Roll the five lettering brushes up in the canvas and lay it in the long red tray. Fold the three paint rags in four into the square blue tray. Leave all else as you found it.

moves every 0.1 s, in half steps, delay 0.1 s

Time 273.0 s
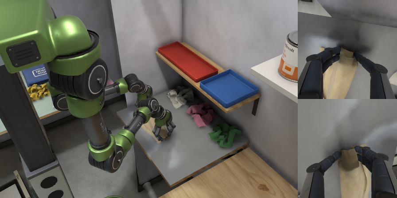C539 R500765502503600496411501455030t500476646i512523647m488524647e445699419 L474765556495599509584500554029t500522646i512477647m488475647e383700507

Rt500506500i500495500m500495500 Lt500494500i500505500m500506500
Rt500506500i500495500m500495500 Lt500494500i500505500m500506500
Rt500506500i500495500m500495500 Lt500494500i500505500m500506500
Rt500506500i500495500m500495500 Lt500494500i500505500m500506500
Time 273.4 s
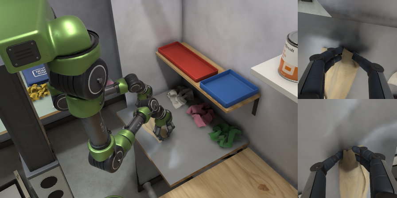C539 R500765502503600496411501455018t500483646i512517647m488519647e445699419 L474765556495599509584500554017t500515646i512483647m488480647e383700507

Rt500506500i500495500m500495500 Lt500494500i500505500m500506500
Rt500506500i500495500m500495500 Lt500494500i500506500m500506500
Rt500506500i500495500m500494500 Lt500494500i500506500m500506500
Rt500506500i500495500m500494500 Lt500494500i500506500m500507500
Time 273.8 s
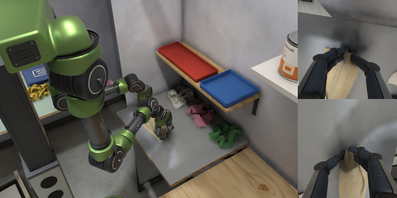C539 R500765502503600496411501455005t500490646i512512647m488514647e445699419 L474765556495599509584500554003t500508646i512489647m488486647e383700507

Rt500506500i500495500m500494500 Lt500494499i500506499m500507499
Rt500507499i500494499m500494499 Lt500495499i500506499m500507499
Ri500494500m500493499 Li500506500m500507499
Ri500494500m500493499 Lt500498499m500507499
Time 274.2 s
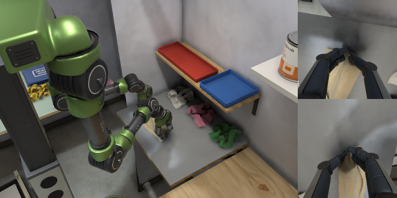C539 R499765502503600496411501454000t500495647i512507647m488510648e445699419 L474765556495599509584500554000t500505646i512493648m488489648e383699507

Rt500502499i500493499m500497499 Li500507499m500508499
Rt500508496i500495497m500494497 Lm500508499
Rt500517492i500488494m500487494 Lm500509499
Rt500524486i500482490m500481491 Lt500492497i500507497m500507497
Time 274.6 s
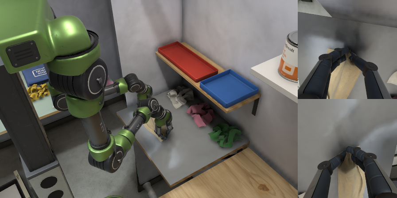C539 R499765502503600496411501454000t500496646i512505647m488509647e445699419 L474765556495599509584500554000t500507647i512495648m488493649e383699507

Rt500526485i500480490m500479490 Lt500483491i500514493m500514493
Rt500524485 Lt500475485i500520489m500520489
Ri500485492 Lt500474484i500522488m500521488
Lm500521489
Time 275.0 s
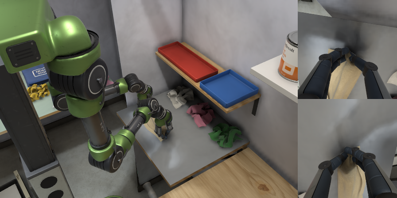C539 R500765502503600496411501454000t500497645i512501646m488509647e445699419 L474765556495599509584500554000t500505646i512496648m488493647e383700507

Li500521489
hold
hold
hold
hold
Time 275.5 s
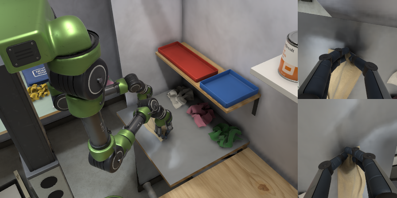C539 R500765502503600496411501454000t500497645i512501646m488509647e445699419 L474765556495599509584500554000t500505646i512496648m488493647e383700507

hold
hold
hold
hold
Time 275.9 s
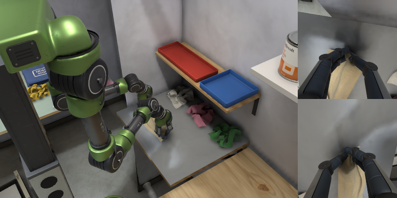C539 R500765502503600496411501454000t500497645i512501646m488509647e445699419 L474765556495599509584500554000t500505646i512496648m488493647e383700507

hold
hold
R499496498 L499496498
R499494498 L499494498
R499488498 L499488498
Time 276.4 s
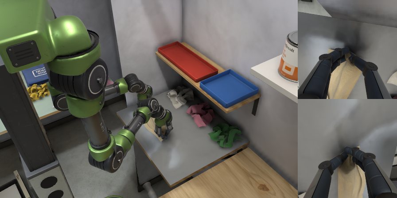C539 R500765502503600496411501454000t500497645i512501646m488509647e445699418 L474765556495599509584500554000t500505646i512496648m488493647e383700507

R498486501 L501484496
R498484501 L501482496
R498484501 L500482494
R500482500 L501482496t500480490i500517492m500517492
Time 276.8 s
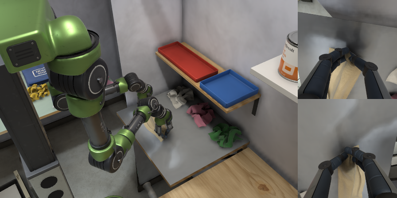C539 R500763502503600496411501455000t500498645i512501646m488509647e445699418 L474763556495599509584500554000t500505646i512496648m488493647e383700507

R500482500 L501482496t500486494i500512495m500512495
R500482500 L501482496t500487494i500511495m500511495
R498482501 L499482496
R498482501 L499482496
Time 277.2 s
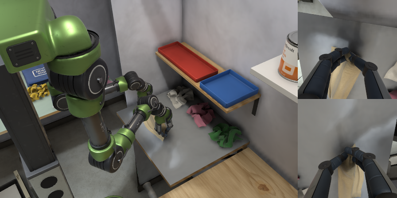C539 R500761502503600496411501454000t500498645i512501646m488509647e445699418 L474760555495599509584500554000t500506646i512496648m488493648e383699507

R499482503 L499480496
R499482503 L499480496
R500484500 L499482496
R500484500 L499482496
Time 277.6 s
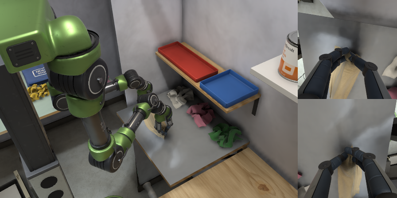C539 R500758503503600496411501455000t500498645i512501646m488509647e445699419 L474757555495599509584500554000t500506646i512496648m488493648e383699507

R500484500 L501484496
R498486501 L499486496
R498490501 L499488498
R497494499 L499492498
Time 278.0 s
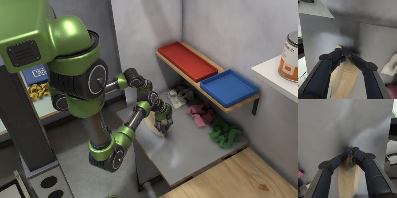C539 R500756503503600496411501455000t500498645i512501646m488509647e445699419 L474755555495599509584500554000t500506646i512496648m488493648e383699507

hold
hold
hold
R499498498t500530479i500479487m500473485 Lt500483491i500515493m500515493
Rt500531477i500478486m500471484 Lt500482491
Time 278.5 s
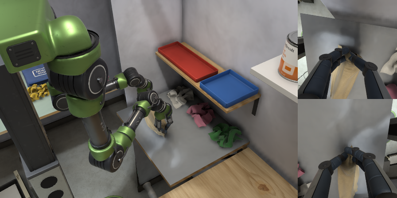C539 R500755503503600496411501455000t500498645i512501646m488509647e445699419 L474755555495599509584500554000t500505646i512496648m488493648e383699507

Rt500531477i500478486 Lt500482490i500516492
Rt500531477
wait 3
R497492499 L497490499
R500486500 L497482497
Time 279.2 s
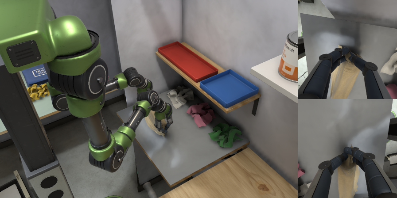C539 R500755503503600496411501455000t500498645i512500645m488509647e445699419 L474754555495599509584500554000t500505646i512496648m488493648e383699507

R500476500 L497474497
R501472502 L496468495
R501468502 L496464495
R500466500 L496460495
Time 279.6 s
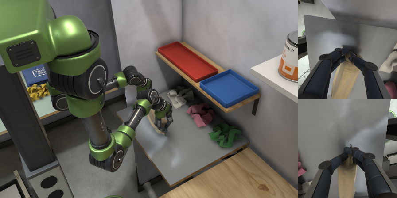C539 R500752503503600496411501455000t500498645i512500645m488509647e445699419 L474751555495599509584500554000t500505646i512496648m488493648e382699507

R502466499 L496462495
R502464499 L497460497
R502466499 L497460497
R501464502 L497460497
